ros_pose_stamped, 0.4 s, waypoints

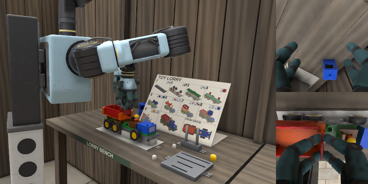R 312 -10 138, 0 -1 -100, 32 -95 1, 0, tips 19 -7 131, 19 9 131, -19 8 131, -19 -9 130. L 433 332 160, 0 0 -100, 58 81 0, 87, tips 18 52 131, 19 -52 131, -19 -51 131, -19 52 132. Base. Camera -141 -899 389, 49 85 -18, 87 -49 4
right_pose: {position: {x: 0.3123, y: -0.0097, z: 0.1381}, orientation: {x: 0.987, y: 0.160, z: -0.001, w: 0.004}}
right_gripper: {position: 0.0000}
right_thumb: {thumb_x: 0.0187, thumb_y: -0.0073, thumb_z: 0.1312}
right_index: {index_x: 0.0186, index_y: 0.0089, index_z: 0.1308}
right_middle: {middle_x: -0.0186, middle_y: 0.0077, middle_z: 0.1307}
right_ring: {ring_x: -0.0186, ring_y: -0.0085, ring_z: 0.1305}
left_pose: {position: {x: 0.4326, y: 0.3318, z: 0.1601}, orientation: {x: 0.306, y: 0.952, z: -0.001, w: 0.001}}
left_gripper: {position: 0.0874}
left_thumb: {thumb_x: 0.0184, thumb_y: 0.0518, thumb_z: 0.1313}
left_index: {index_x: 0.0186, index_y: -0.0518, index_z: 0.1314}
left_middle: {middle_x: -0.0186, middle_y: -0.0512, middle_z: 0.1314}
left_ring: {ring_x: -0.0186, ring_y: 0.0516, ring_z: 0.1317}
base: {forward: 0.0000, left: 0.0000, turn_left: 0.000}

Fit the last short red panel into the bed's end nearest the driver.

right_pose: {position: {x: 0.3123, y: -0.0094, z: 0.1276}, orientation: {x: 0.987, y: 0.160, z: -0.001, w: 0.004}}
right_thumb: {thumb_x: 0.0187, thumb_y: -0.0002, thumb_z: 0.1285}
right_index: {index_x: 0.0186, index_y: -0.0036, index_z: 0.1251}
right_middle: {middle_x: -0.0186, middle_y: -0.0049, middle_z: 0.1247}
right_ring: {ring_x: -0.0186, ring_y: 0.0019, ring_z: 0.1254}
left_pose: {position: {x: 0.4326, y: 0.3316, z: 0.1601}, orientation: {x: 0.306, y: 0.952, z: -0.001, w: 0.001}}
left_gripper: {position: 0.0873}
left_thumb: {thumb_x: 0.0184, thumb_y: 0.0516, thumb_z: 0.1314}
left_index: {index_x: 0.0186, index_y: -0.0521, index_z: 0.1313}
left_middle: {middle_x: -0.0186, middle_y: -0.0515, middle_z: 0.1314}
left_ring: {ring_x: -0.0186, ring_y: 0.0520, ring_z: 0.1316}
base: {forward: -0.0001, left: -0.0002, turn_left: 0.000}
